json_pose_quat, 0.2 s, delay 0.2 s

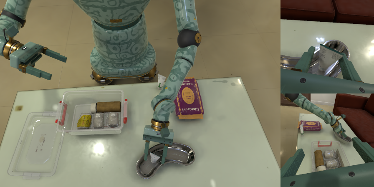R 514 -198 310, 29 89 -35, 91 -15 38, 110. L 803 129 75, 79 -21 -58, -26 -97 -1, 56. Camera 924 75 798, -50 2 -87, 7 100 -1
{"right": {"position": [0.514, -0.198, 0.310], "rotation": [0.234, -0.548, -0.610, -0.522], "gripper": 0.110}, "left": {"position": [0.803, 0.129, 0.075], "rotation": [0.057, 0.880, -0.116, 0.457], "gripper": 0.056}}

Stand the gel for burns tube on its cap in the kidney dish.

{"left": {"position": [0.787, 0.134, 0.086], "rotation": [0.058, 0.880, -0.116, 0.458]}}
